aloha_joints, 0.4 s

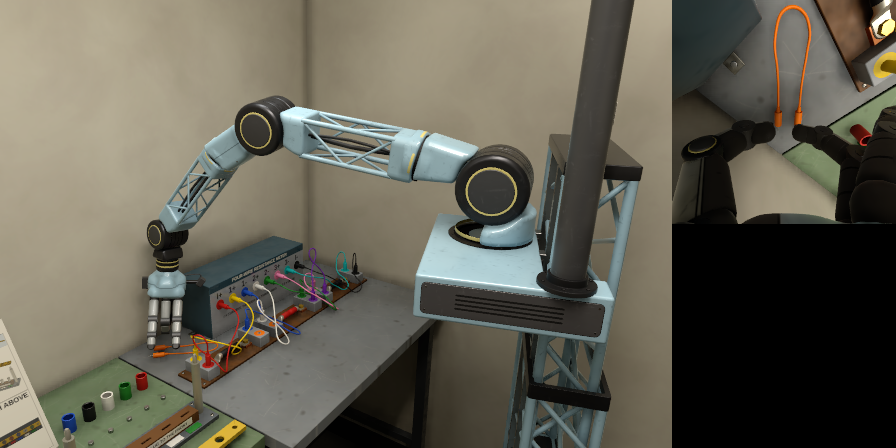R joints 6 76 -5 62 18 41 -140, 897 -98 70, 5 11 -99, -50 86 7, 20, tips 0 -23 158, 30 123 159, 0 20 160, -30 124 157. Torso joints 740. Base. Camera 78 1042 832, 26 -91 -32, -96 -28 1
[0.107, 1.327, -0.091, 1.088, 0.310, 0.719, -2.452, 0.13, 0.000, -0.023, 0.158, 0.030, 0.123, 0.159, 0.000, 0.020, 0.160, -0.030, 0.124, 0.157, 0.740, 0.000, 0.000, 0.000]

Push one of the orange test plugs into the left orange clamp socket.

[0.131, 1.352, -0.055, 1.080, 0.312, 0.673, -2.496, 0.13, 0.000, -0.023, 0.158, 0.030, 0.125, 0.157, 0.000, 0.021, 0.160, -0.030, 0.124, 0.156, 0.740, 0.000, 0.000, 0.000]
